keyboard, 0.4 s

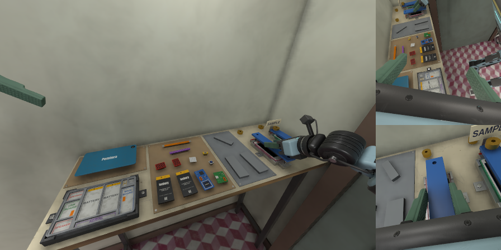R 347 336 440, -24 54 80, 95 -1 30, 39. L -253 88 154, 80 58 16, -3 29 -96, 110. Base. Camera 386, 0 49 87, 100 0 0

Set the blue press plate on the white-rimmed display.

R> f11 x8
